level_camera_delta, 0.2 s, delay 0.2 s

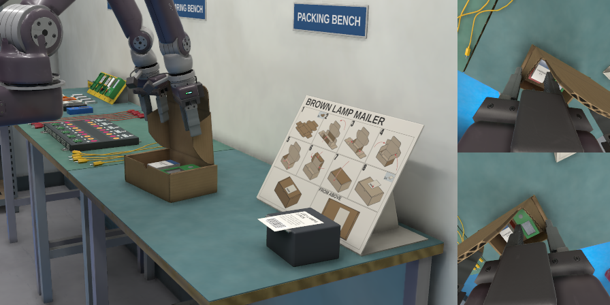R -93 364 1652, 18 98 11, 30 5 -95, 48. L -204 363 1804, 14 98 16, 82 -3 -57, 48. Base. Camera 546, 0 25 97, 100 0 0

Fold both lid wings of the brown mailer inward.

R519486476498477498522 L483485524502525501516
